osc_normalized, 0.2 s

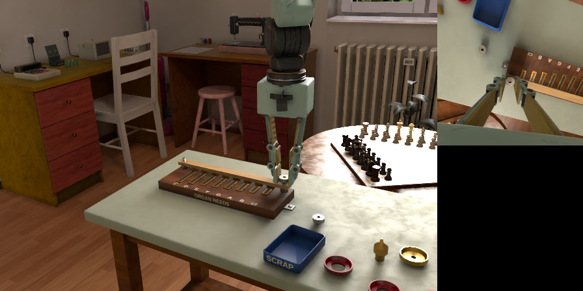R 561 -554 837, 0 0 -100, 99 16 0, 26. Base. Camera 147 381 1326, 51 -78 -37, -85 -53 -4

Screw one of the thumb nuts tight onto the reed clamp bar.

[-0.002, -0.003, 0.000, -0.006, -0.013, 0.016, 0.82, 0.000, 0.000, 0.000]
